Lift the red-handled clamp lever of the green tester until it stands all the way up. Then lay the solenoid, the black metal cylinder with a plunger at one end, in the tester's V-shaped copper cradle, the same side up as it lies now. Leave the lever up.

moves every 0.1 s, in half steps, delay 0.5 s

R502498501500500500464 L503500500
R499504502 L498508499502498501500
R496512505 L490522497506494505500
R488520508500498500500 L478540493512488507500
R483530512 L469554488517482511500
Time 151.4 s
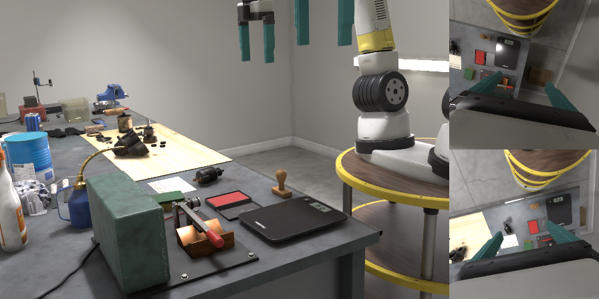C516 R520526559500600500546500411110e600460596 L546513468500600500547500411110e628463494

R476540514500498500500 L463564486520480513500
R471548518500496500500 L463566486522478515500
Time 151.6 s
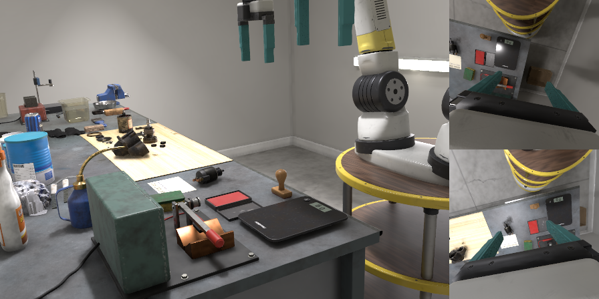C516 R520527559500600500546500411110e600460596 L546513468500600500547500412110e628463494

R467554519499494502500 L462564487523476516500
R465556521 L463560486523476516500
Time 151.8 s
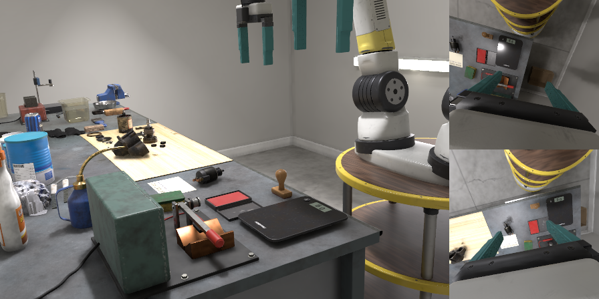C516 R519528560500600500547500412105e600460596 L544516467497600503549504413110e628463494

R465554521502496501500 L464558487522476517500
R465556521502494501500 L464558487522476517500
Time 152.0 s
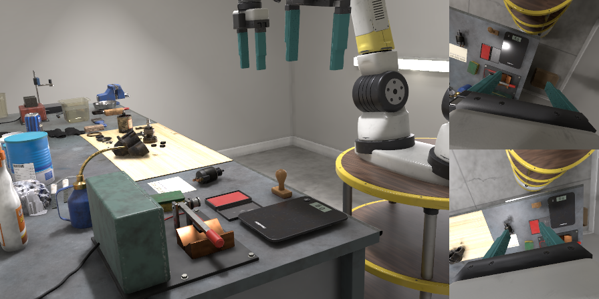C516 R517532561501600500547500412074e598460595 L539523466493599510555512418110e626464492

R465556521499494502500 L466554488525476517500
R465556521499494502500 L466552488525476517500
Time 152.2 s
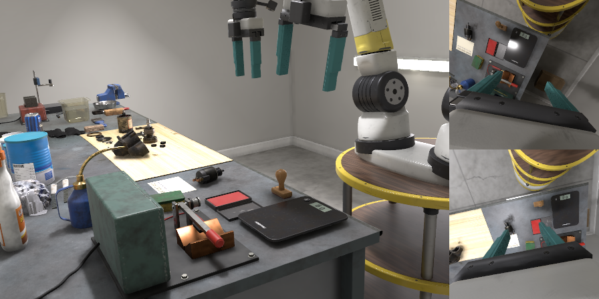C516 R513538563501600500549500413074e595460594 L535531464487598518561522424110e625465489

R465556521500494500500 L466552485523476516500
R465556521502494501500 L466552485523476516500
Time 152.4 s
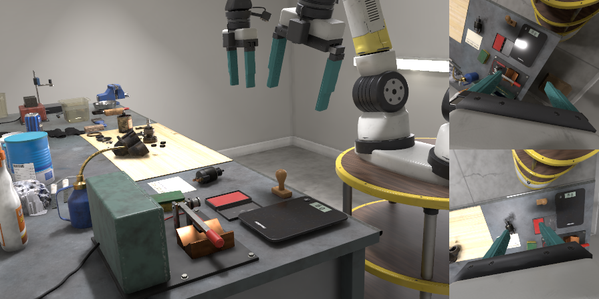C516 R509545565501600500550500413074e592461593 L530538462479595525566532433110e623466487

R464558520500496503500 L467552487523476516500
R467558519499496502500 L467552487523476516500
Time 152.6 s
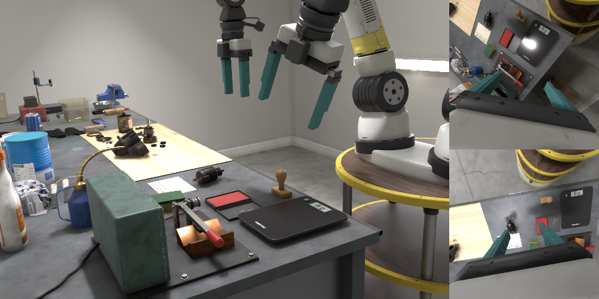C516 R504551568501600500552500415074e588462592 L526544461471591531570542442110e622467484

R467558519499494502500 L466552485523476516500
R468558518499494502500 L466552485523476516500
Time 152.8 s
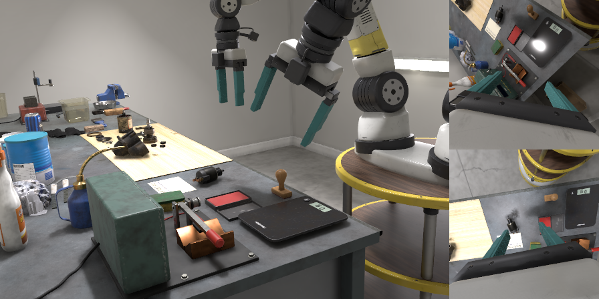C516 R500558570501600500554499416074e583463591 L522550459462585536572551453110e621469481

R469560519502496501500 L464554484523474516500
R471560518502496501500 L464554484522474517500
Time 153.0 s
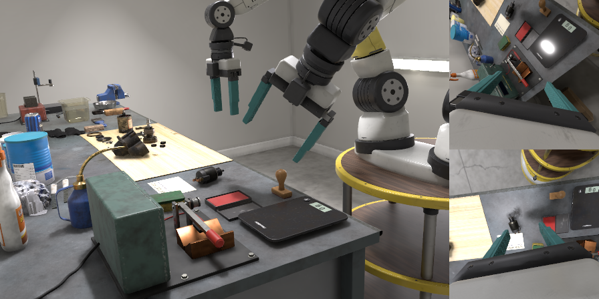C516 R496564572501600500556500417074e578465590 L518556458454580540573559465110e619471477

R475562516499496502500 L464556481522476517500
R479562514499496502500 L462560480523476516500
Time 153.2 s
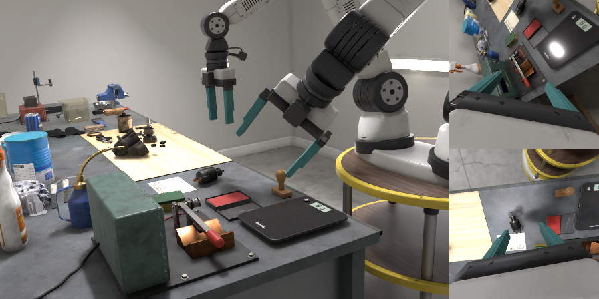C516 R492571574500600500558500418074e573467589 L514562456446573542572566477110e617474473

R484556510 L461560482523478516500
R489548507 L461560482522478515500
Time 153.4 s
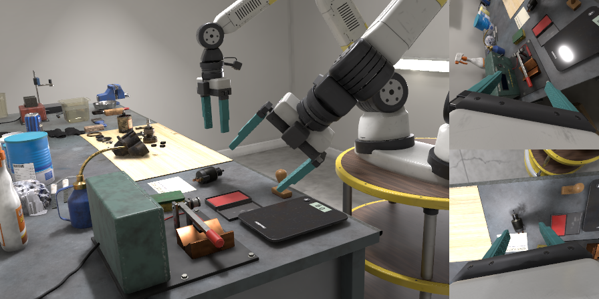C516 R488578576500600500559499419074e568469589 L510569454438566543570571490110e615477469

R495536503 L468552482516482512500
R499526502 L477538487511488509500
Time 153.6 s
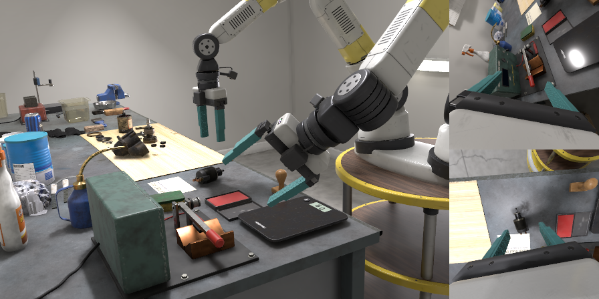C516 R485585578501600500561500420074e562472588 L506575452430558542565576503110e613481463

R502514501 L485520493508492506500
R502504501
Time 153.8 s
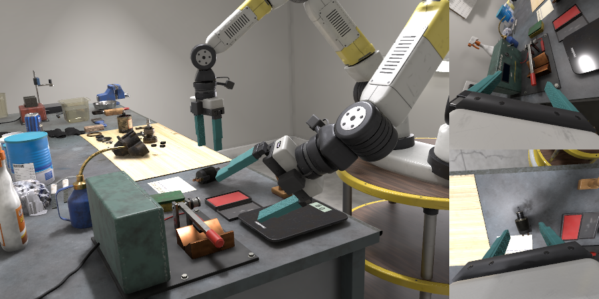C516 R482592579500600500562500421074e557475588 L501582450424551540560578516110e611487457

hold
hold
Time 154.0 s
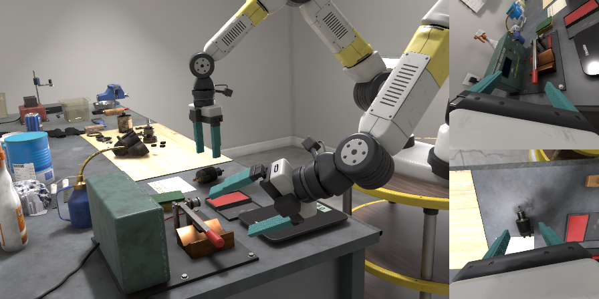C516 R481597580500600500562500421074e554478588 L497589448418544538555579527110e609495450

hold
hold
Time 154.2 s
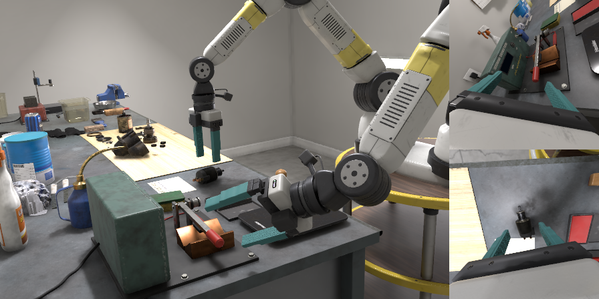C516 R481600580500600500562500421074e552479587 L494593446416540536552580532110e607500447

hold
R503498502 L503498502
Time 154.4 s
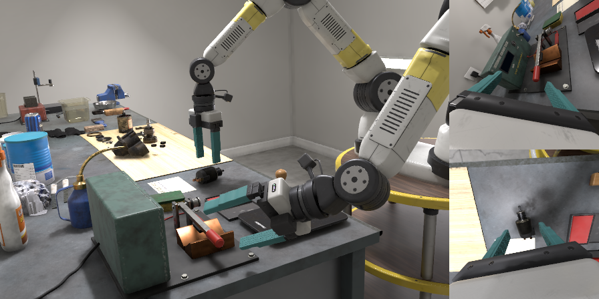C516 R481600580500600500562500421074e552479587 L494593446415539536551580533110e607502445

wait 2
R503500500 L500498503
R503512500 L487504507
R501526498 L472512513
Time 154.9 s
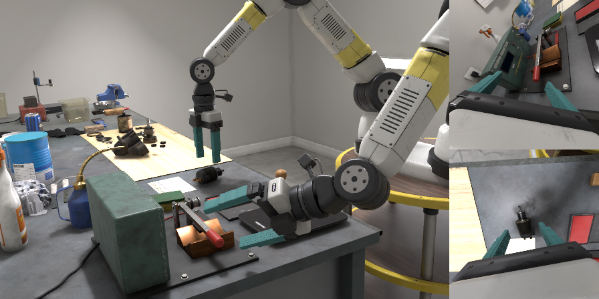C516 R481600580500600500562500421074e552479587 L494593446415539536551580533110e607502446

R500542500 L455520521
R500552500 L446524523
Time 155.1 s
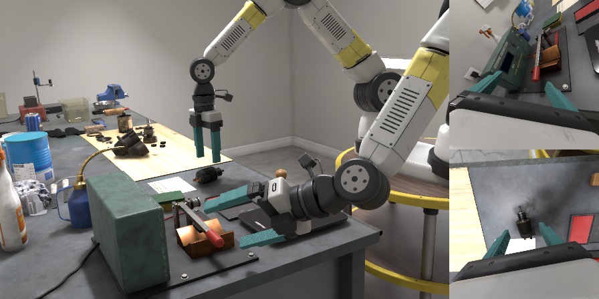C516 R481600580500600500562500421074e552479588 L494593446415539536551580533110e607501446

R503546500 L453522521
R503532500 L467514512
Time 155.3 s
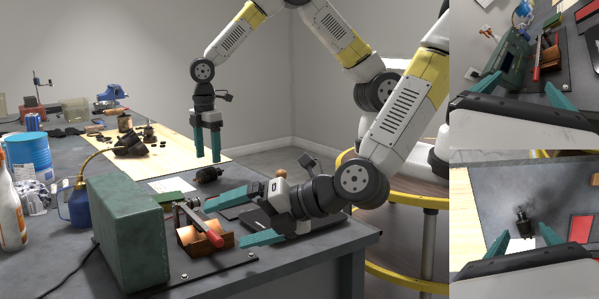C516 R481600580500600500562500421074e552479588 L494593446415539535550580533110e607501446

R502514501 L485504506
L498500503
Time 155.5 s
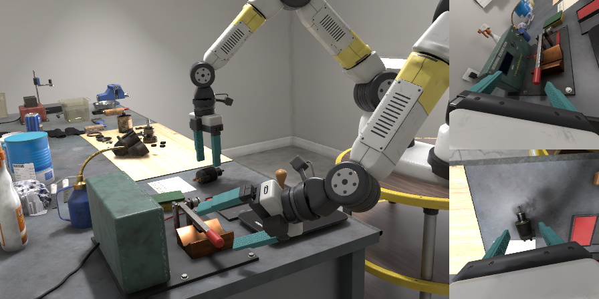C516 R481604580500600500562500421074e551480587 L489595448415539536551580533110e605503446

hold
R501498498
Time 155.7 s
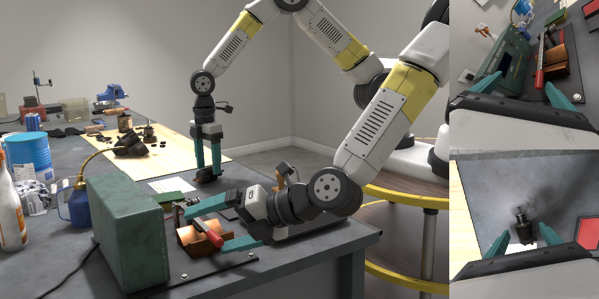C516 R481610580500600500562500421074e548483587 L483598451415539536551580533110e600507446

hold
hold
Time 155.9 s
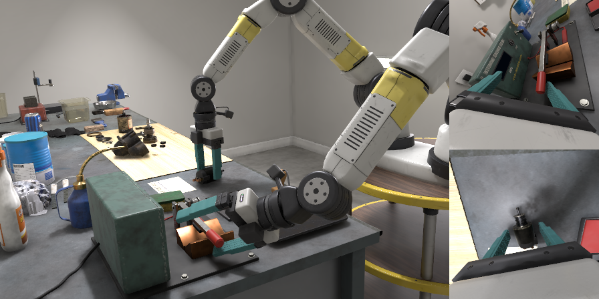C516 R481613580500600500562500421074e546484587 L480600452415539536551580533110e597510446

R502498501 L504498498
hold
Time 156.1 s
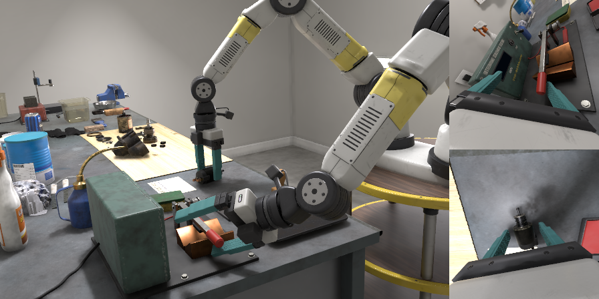C516 R481613580500600500562500421074e546485587 L480600452415539536551580533110e597510446

hold
hold
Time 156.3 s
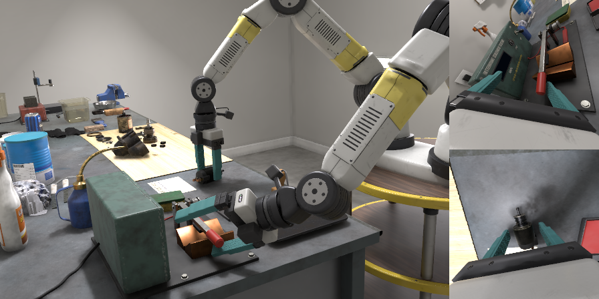C516 R481613580500600500562500421074e546485587 L480600452415539536551580533110e597510446

R502498501500500500460 L501484496
R502498501500500500460 L499466492
R503500500500500500460 L498442496
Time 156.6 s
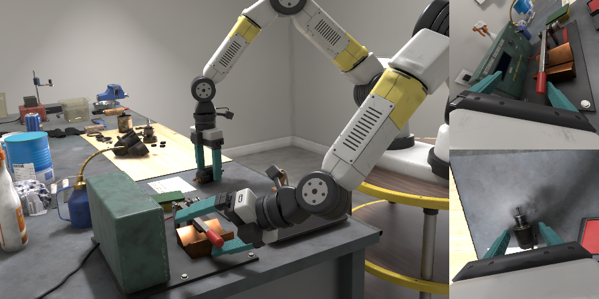C516 R481613580500600500562500421074e546485586 L480600452415539536551580533110e597510446

R503500500500500500460 L494420501499498502500
R503498500500500500460 L488396508
R503498500500500500490 L478380518
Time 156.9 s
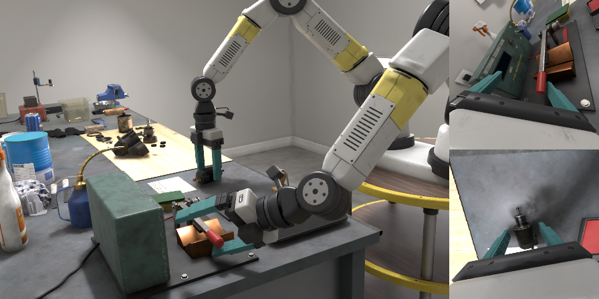C516 R481613580500600500562500421074e546485586 L480600452415539536551580533110e597510446

R502498501500500500490 L468384531
R502498501500500500490 L461392543
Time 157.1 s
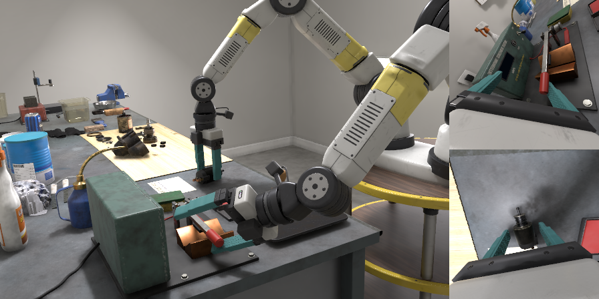C516 R481613580500600500562500421071e546485587 L480596451415539536551580533110e598508447

L458406556
R502496501 L459420564
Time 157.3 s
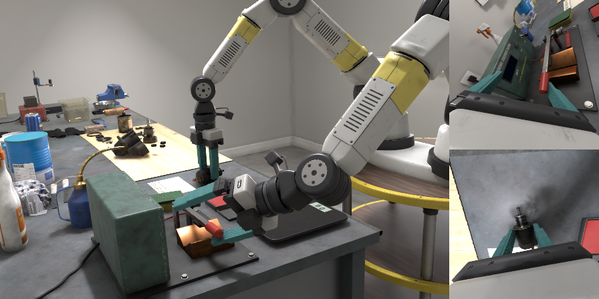C516 R481613580500600500562500421047e546485586 L480591451416541535551580532110e599504449

R502482501 L458432569
R502464501 L456444575
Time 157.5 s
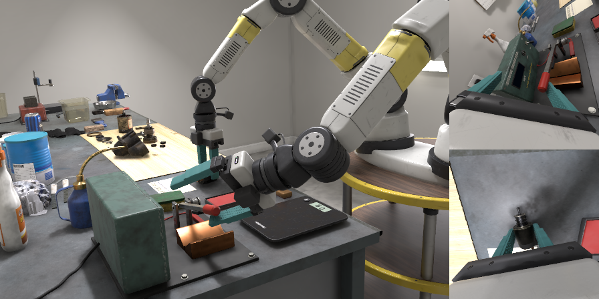C516 R481613579500600500562500421047e545485586 L479580452416541535552580531110e601497454

R500440500 L455456579
R500420500 L454468584
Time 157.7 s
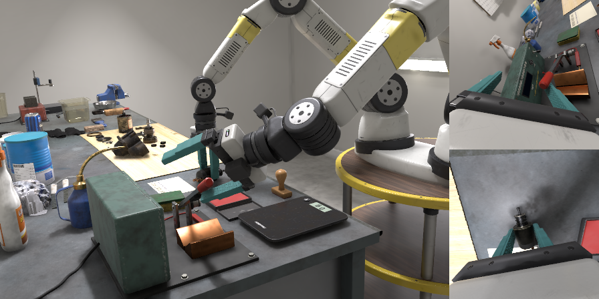C516 R481613579500600500562500421047e545485586 L475568456415540535551580532110e602492458

R503412500 L458482579
R503416500 L464490568
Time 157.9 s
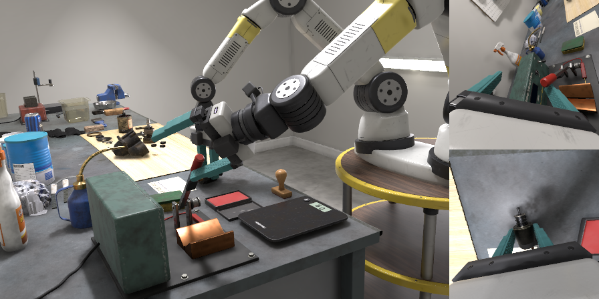C516 R481613580500600500562500421047e545485586 L470560463415540535551580532110e601488463

R503434500 L475498551
R503456500 L484500536
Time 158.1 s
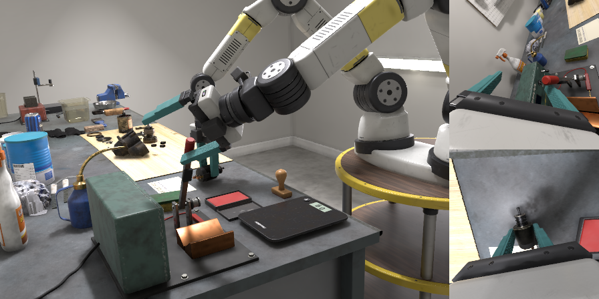C516 R481610580500600500562500421047e547483587 L465554471415539535550580532110e599486468

R501476498 L495500516
L501500506
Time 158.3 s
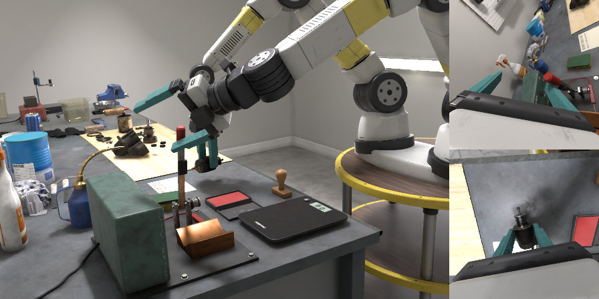C516 R481602580500600500562500421047e551480587 L459550480415539535550580532110e596486472

hold
hold
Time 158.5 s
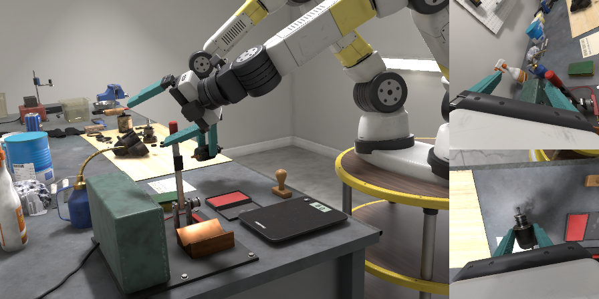C516 R481593580500600500562500421047e555477588 L455549488415539535550580532110e593487474

hold
hold
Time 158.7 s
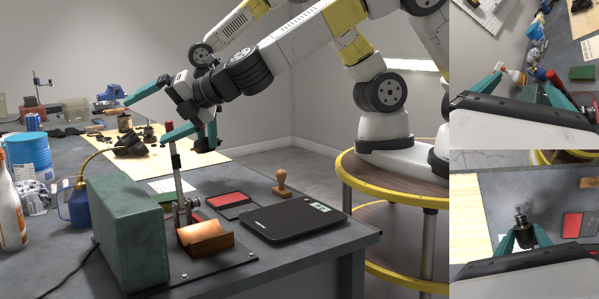C516 R481588580500600500562500421047e557475588 L452549492415539534550580532110e592487476

R507496485 L499498489
R513494464 L498498470
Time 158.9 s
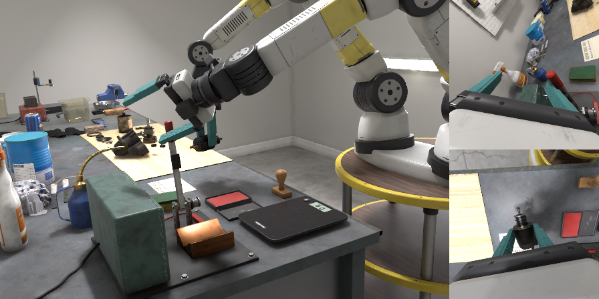C516 R481587579500600500562500421047e557475588 L452549492415539534550580532110e591487476

R520494439500502500500 L512500446
R526494419500504500500 L530498430
